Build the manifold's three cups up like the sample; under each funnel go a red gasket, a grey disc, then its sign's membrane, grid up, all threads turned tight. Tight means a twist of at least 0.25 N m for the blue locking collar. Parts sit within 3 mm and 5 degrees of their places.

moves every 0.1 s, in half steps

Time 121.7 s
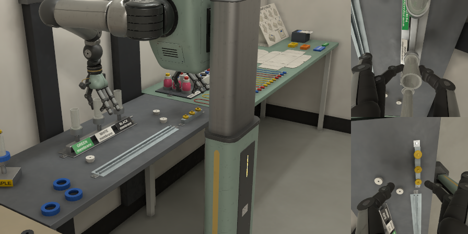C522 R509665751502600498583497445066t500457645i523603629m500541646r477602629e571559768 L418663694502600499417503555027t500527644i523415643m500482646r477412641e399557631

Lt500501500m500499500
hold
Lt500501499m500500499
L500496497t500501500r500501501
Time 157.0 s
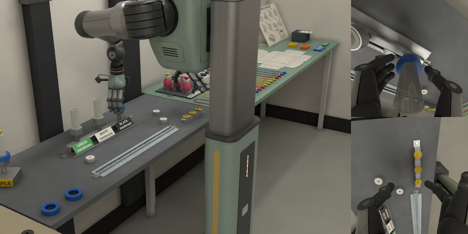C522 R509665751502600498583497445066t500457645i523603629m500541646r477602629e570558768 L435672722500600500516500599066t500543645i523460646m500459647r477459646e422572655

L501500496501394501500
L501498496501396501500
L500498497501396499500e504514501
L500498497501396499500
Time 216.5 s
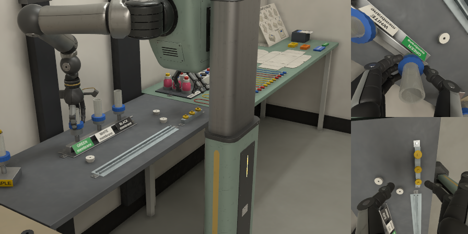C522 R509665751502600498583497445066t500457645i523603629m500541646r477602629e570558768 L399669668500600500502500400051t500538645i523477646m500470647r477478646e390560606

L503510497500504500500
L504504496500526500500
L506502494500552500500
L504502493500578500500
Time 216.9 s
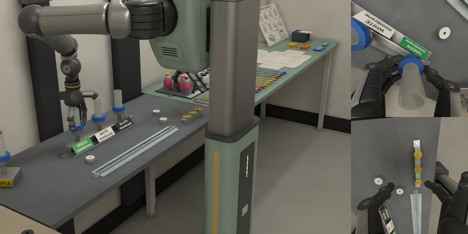C522 R509665751502600498583497445066t500457645i523603629m500541646r477602629e570558768 L399671668500600501482500402051t500538645i523478646m500469647r477478646e390559606

L504502493499596499500e501478518
L504500493497606500500e501470521
L504500493499606501500e501490510
L503502492500606500500e500494503
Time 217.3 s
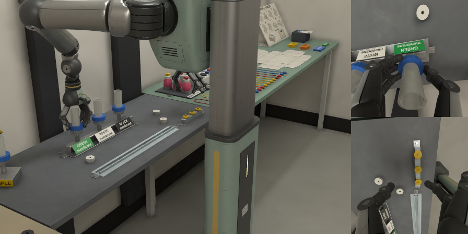C522 R509665751502600498583497445066t500457645i523603629m500541646r477602629e570558768 L400671668500600500420500440051t500538645i523478646m500470646r477478645e390555608

L502500490499606499500e500504500
L500500492499608501500e501500504
L500502492499606501500e499504501
L499502493499606501500
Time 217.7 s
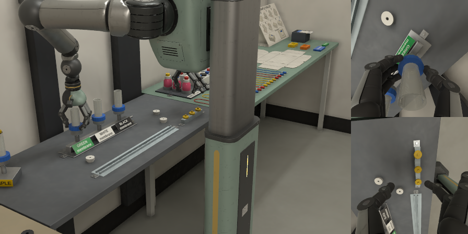C522 R510665751502600498583497445066t500457645i523603629m500541646r477602629e570558768 L400671667500600500401500517051t500538645i523478646m500470646r477478645e390555608

L499500493500606500500e499502499
L497500494500606500500e499508496
L497502494500604500500e499508499
Re496498501 L499500496499604501500e500502503
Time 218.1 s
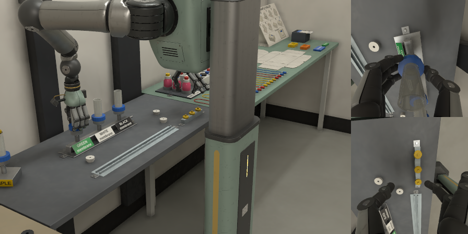C522 R509665751502600498583497445066t500457645i523603629m500541646r477602629e570558768 L400671667501600500443500582051t500538645i523478646m500470646r477478645e390555607

Re494498500 L497500497499606501500e500504503
L497500497500604500500
Re497500500 L499498499500604500500e501498501
L499498499501604501500
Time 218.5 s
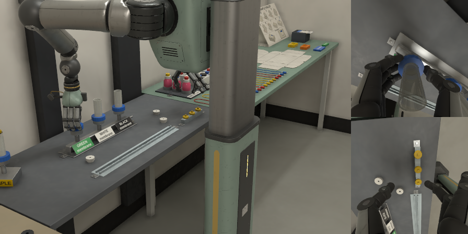C522 R509665751502600498583498445066t500457645i523603629m500541646r477602629e570558768 L399671667500600500519500598051t500538645i523478646m500470646r477478645e390555608

L499496499500606500500e500498503
L500494500500606500500
L500494500500604500500
L501494501500604500500
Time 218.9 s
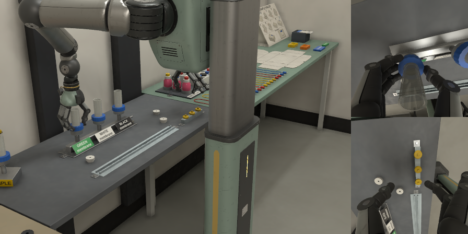C522 R509665751502600498583497445066t500457645i523603629m500541646r477602629e570557768 L398671667500600500584500555051t500538645i523478646m500470646r477478645e390552609

L501492501500602500500
L503490500500588500500
L503490500500566500500
L501490499501538499500
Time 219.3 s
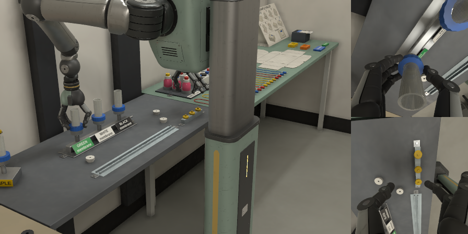C522 R509665751502600498583497445066t500457645i523603629m500541646r477602629e570557768 L399671668500600500600500493051t500538645i523478646m500469647r477478646e392548613

hold
hold
hold
L504494496t500489499i500504499m500510498r500504499
L506498497500498500500t500499500i500500501m500501500r500501500
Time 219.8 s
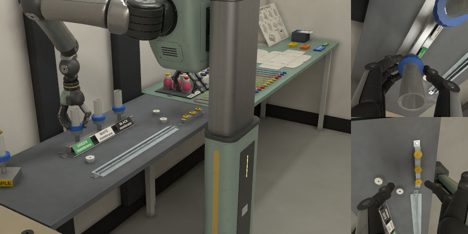C522 R509665751502600498583497445066t500457645i523603629m500541646r477602629e570557768 L399671668500600500599500487052t500538645i523477646m500469647r477478646e392547613

Lt500501500i500499500m500499500r500499500
L504498496
Lt500501500i500500499r500500499
Lt500502500i500500499m500500499r500500499
Lt500505500i500496500m500496500r500496500
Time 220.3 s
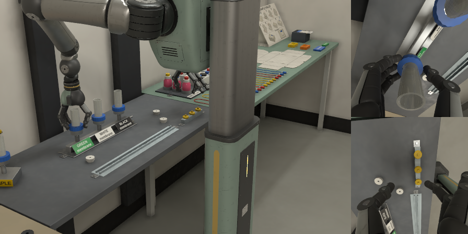C522 R509665751502600498583497445066t500457645i523603629m500541646r477602629e570557768 L399671668500600500599500488057t500540645i523475646m500466647r477474646e392548613

L503498494500496500500t500508499i500487499m500492499r500487500
L501498496500478500500t500506500i500481500m500492500r500481500
L500500497500454500500t500503500m500495500r500485500
L500500497501428501500i500493500m500499500r500494500
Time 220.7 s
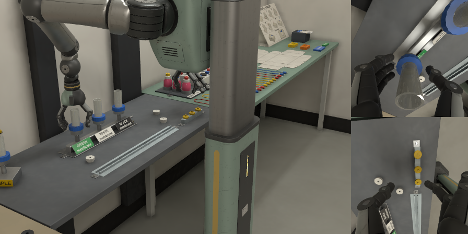C522 R510665751502600498583497445066t500457645i523603629m500541646r477602629e570557768 L399671668500600500599500513070t500546645i523457647m500458647r477458646e391549612

L500498497501410501500t500499500i500499500
L503500497500400500500t500498500i500502500
L501500499500398500500t500497500
L501498499500398500500
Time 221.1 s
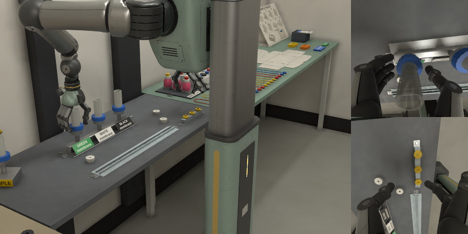C522 R509665751502600498583497445066t500457645i523603629m500541646r477602629e570557768 L399671667500600500563500578068t500544645i523458646m500459647r477458646e390555608

L500498497500398500500
L501500496500400500500
L501500496501398501500e499522490
L500498497501398501500
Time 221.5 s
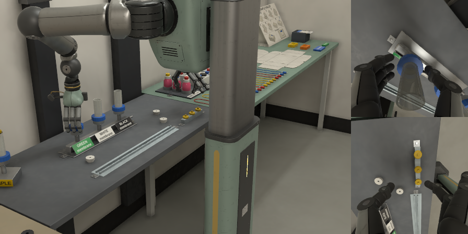C522 R509665751502600498583497445066t500457645i523603629m500541646r477602629e570557768 L399670667500600500491500600067t500543645i523459646m500459647r477458646e390561605

L501498499500398500500
L503500497500398500500
L501500499500398500500
L501498499500398500500e501518496
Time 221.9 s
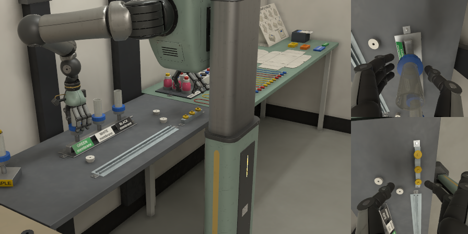C522 R509665751502600498583497445066t500457645i523603629m500541646r477602629e570557768 L399671667500600500423500564067t500543645i523459646m500459647r477458646e390566603

L500498497501398501500
L500498497501398501500
L503500497500398500500
L501500499500400500500e503518497
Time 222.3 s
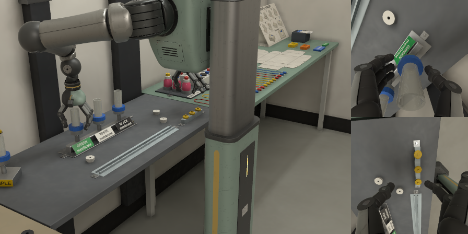C522 R509665751502600498583497445066t500457645i523603629m500541646r477602629e570557768 L399671667500600500400500492067t500543645i523459646m500459647r477458646e390571601

L501500499500398500500e500500500
L500498497500398500500e500496503
L500498497501398501500
L500498497501398501500e500500500
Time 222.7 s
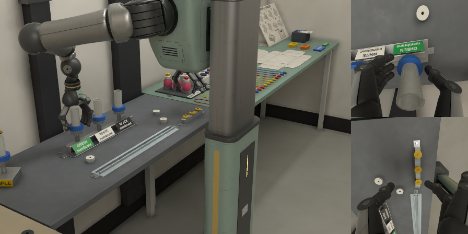C522 R509665751502600498583498445066t500457645i523603629m500541646r477602629e570557768 L399670668500600500428500431067t500543645i523459646m500459647r477458646e390572600

L501500496500398500500e500498503
L501498499500400500500e501504504
L501500499501400499500e500498503
L500498497500396500500
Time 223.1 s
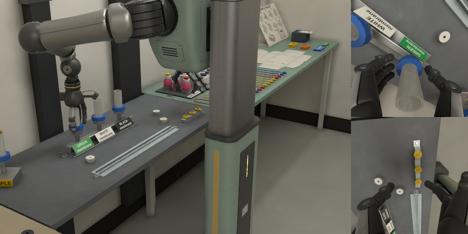C522 R509665751502600498583497445066t500457645i523603629m500541646r477602629e570557768 L399671667500600500507500400067t500543645i523459646m500459647r477458646e390571601

L500498497500402500500e500498503
L501500496501418501500e499490504
L500498497501436501500
L501498499500464500500
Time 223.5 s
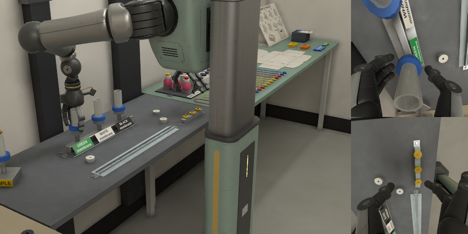C522 R509665751502600498583497445066t500457645i523603629m500541646r477602629e570558768 L399671667500600500556500417067t500543645i523459646m500459647r477458646e390571601

L501498499500488500500
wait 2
Lt500498500i500502500m500502500r500502500
L501498496500502500500t500495500i500505500m500505500r500505500
Lt500492500i500509500m500509500r500509500
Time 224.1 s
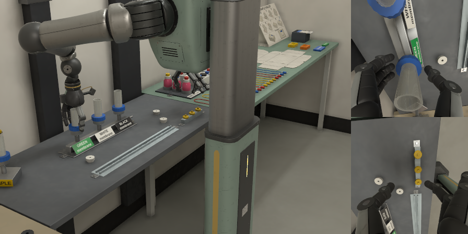C522 R509665751502600498583497445066t500457645i523603629m500541646r477602629e570558768 L399670667500600500560500420064t500542645i523460646m500460647r477460646e390572601

Lt500489500i500511500m500511500r500511500
Lt500495500i500502500m500501500r500503500
L503500497501504499500t500497499i500499500m500502500
L501500496501528499500t500490497i500502499m500506498r500502499
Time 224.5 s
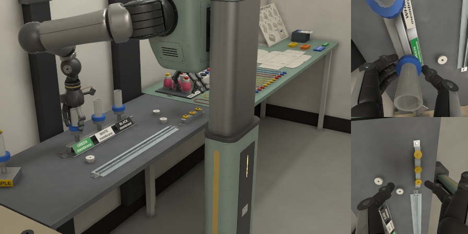C522 R509665751502600498583497445066t500457645i523603629m500541646r477602629e570558768 L399670667500600500559500419055t500535645i523467647m500463647r477467646e390572600

L501498496500554500500t500482495i500508498m500512498r500507499
L500498497500580500500e498480510
L499498499500598500500t500480495i500510498m500519497r500511498
L500498500500606500500i500508499m500520497
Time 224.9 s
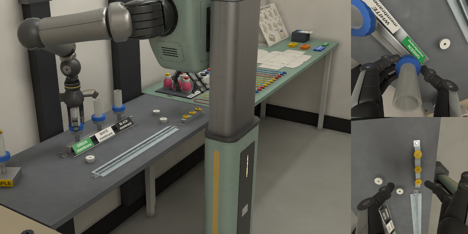C522 R509665751502600498583497445066t500457645i523603629m500541646r477602629e570557768 L399671667500600500507500400052t500532644i523472645m500463646r477469646e390568601

L500498500500608500500t500480495e500478514
L500496500500608500500i500505500
L500498497500608500500t500479494m500518497r500508499
L501498499500608500500e501474516
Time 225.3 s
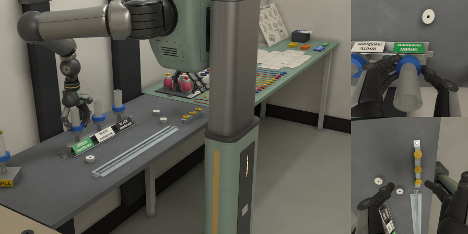C522 R509665751502600498583497445066t500457645i523603629m500541646r477602629e570557768 L399671667500600500432500427051t500533644i523474646m500464647r477471646e389563603

Re500504500 L501498499500608500500
L501498499500606500500
L501496499500606500500e503474517
L501498499500608500500
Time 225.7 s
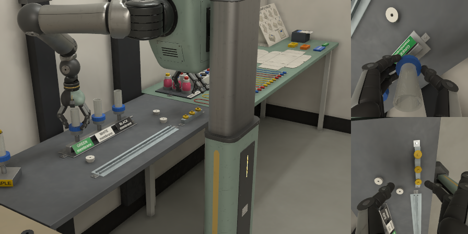C522 R509665751502600498583497445066t500457645i523603629m500541646r477602629e571558768 L399671667500600500400500500051t500533644i523474646m500464647r477471646e390557606

L501498499500606500500e501484513
L501496499500608500500e503494509
L503498497500608500500e501502504
L503498497500606500500
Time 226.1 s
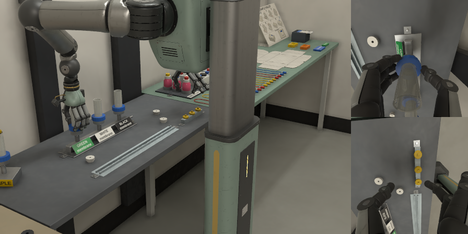C522 R509665751502600498583497445066t500457645i523603629m500541646r477602629e571558768 L399671668500600500432500573051t500533644i523474646m500464647r477471646e390555608

L503498497500606500500e500500503
L503498497500606500500e499502501
L504496496500608500500e500504500
L503498494500608500500e501500504
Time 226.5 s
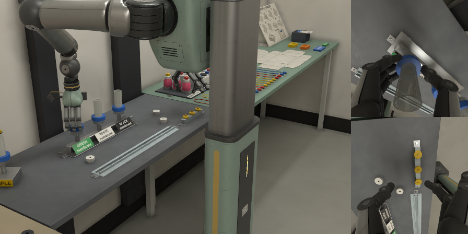C522 R509665751502600498583498445066t500457645i523603629m500541646r477602629e571558768 L399671668500600500506500600051t500533644i523474646m500464647r477471646e390555609

L503498494500608500500e499500501
L503498494500606500500e499500501
Re494500503 L503496494500608500500e500508497
L500498494500608500500
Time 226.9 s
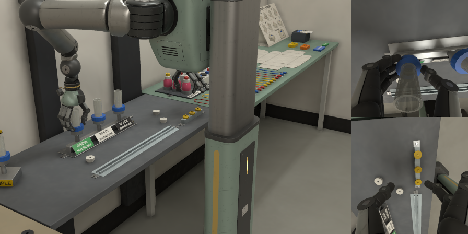C522 R510665751502600498583497445066t500457645i523603629m500541646r477602629e570557768 L399671668501600500577500564051t500533644i523474646m500464647r477471646e390555609

L500498494500606500500
L500496494499588501500
L500496494500566500500
L499498496500538500500i500506498r500508498
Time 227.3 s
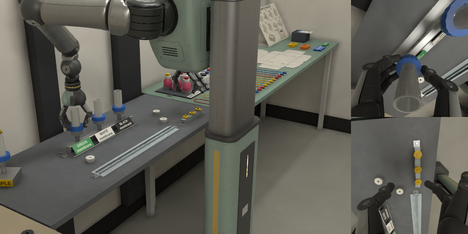C522 R510665751502600498583497445066t500457645i523603629m500541646r477602629e570557768 L400671668500600500600500502051t500533644i523474646m500464647r477471646e391551611

hold
L499496496
hold
Lt500484497i500504499m500513498r500506499
L497496494t500495499i500501499m500505499r500502499
L497498494501498501500t500501500i500499500m500499500r500499500
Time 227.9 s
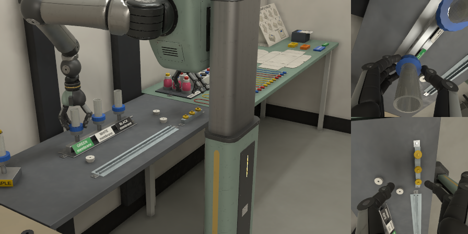C522 R509665751502600498583497445066t500457645i523603629m500541646r477602629e570557768 L400671668500600500600500496052t500534645i523474646m500464647r477471646e391551611

hold
L499498496500498500500i500499500m500499500r500499500
L499498496t500500499i500499500m500499500r500499500
Lt500502500i500496500m500497500r500497500
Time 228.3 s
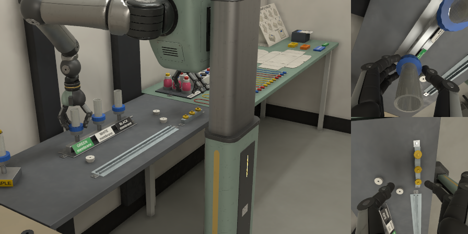C522 R509665751502600498583497445066t500457645i523603629m500541646r477602629e570557768 L399671668500600500600500497056t500536645i523472646m500463647r477470646e391551611

Lt500506500i500489500m500494500r500491500
L500498497500496500500t500509500i500486500m500493499r500490500
L500498497500476500500t500507500i500490500m500496499
L500498497500452500500t500503500i500495501m500499500
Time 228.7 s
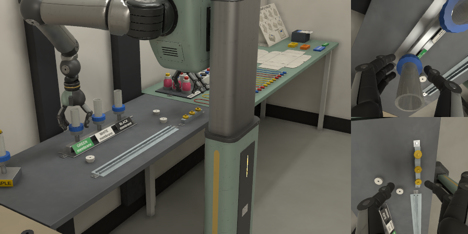C522 R509665751502600498583497445066t500457645i523603629m500541646r477602629e570557768 L399671667500600500600500505068t500543645i523460646m500457646r477461646e391551611

L501500499500426500500m500502500
L503500497501404501500
L503498497501396501500
L501498499501392499500
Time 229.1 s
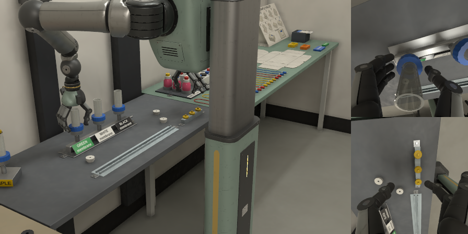C522 R509665751502600498583497445066t500457645i523603629m500541646r477602629e570557768 L399671668500600500575500567067t500543645i523459647m500458646r477460646e390557607

L500500497500394500500
L500500497500394500500
L501500499500394500500
L500500497500394500500e500520492
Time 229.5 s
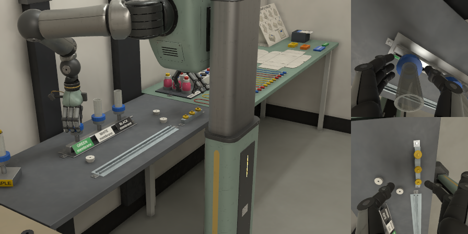C522 R509665751502600498583497445066t500457645i523603629m500541646r477602629e570557768 L399671668500600500513500599067t500543645i523459647m500458646r477460646e390563604

L503498497501392501500
L503498497501394501500
L501498499500392500500
L500500497500394500500
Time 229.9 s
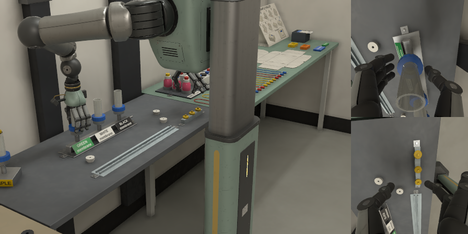C522 R509665751502600498583498445066t500457645i523603629m500541646r477602629e570558768 L399671668500600500429500570067t500543645i523459647m500458646r477460646e390568602

L501500496500394500500e503520497
L500500497500392500500
L500498500500394500500e501506501
L501498499500394500500e500498503
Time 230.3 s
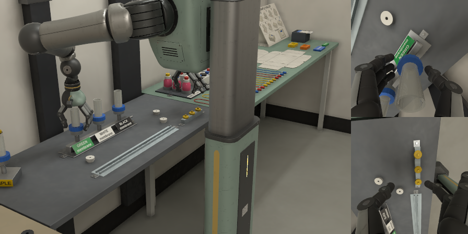C522 R509665751502600498583497445066t500457645i523603629m500541646r477602629e570557768 L399671668500600500400500496067t500543645i523459647m500458646r477460646e390572601

L503498497501394501500
L501498496501392501500e500500500
L501500496500392500500e500496503
L499498499500392500500e500494506
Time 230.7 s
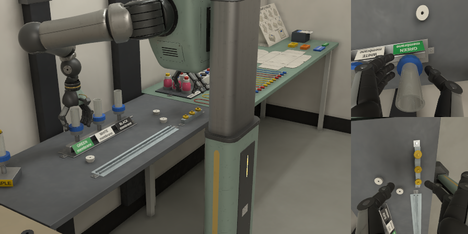C522 R509665751502600498583498445066t500457645i523603629m500541646r477602629e570557768 L399671667500600500435500424067t500543645i523459647m500458646r477460646e390572601

L500500497500394500500e500498503
L501498499500394500500
L501498499500392500500e500498500
L500500497501394501500
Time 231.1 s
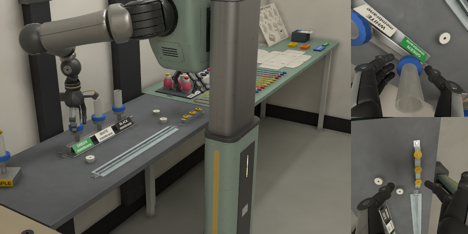C522 R509665751502600498583497445066t500457645i523603629m500541646r477602629e570558768 L399671667500600500511500401067t500543645i523459647m500458646r477460646e390572601

L500498497501412501500e501506499
Re497504500 L501500496501434499500e500500500
L500498497501464499500
L500498497500488500500
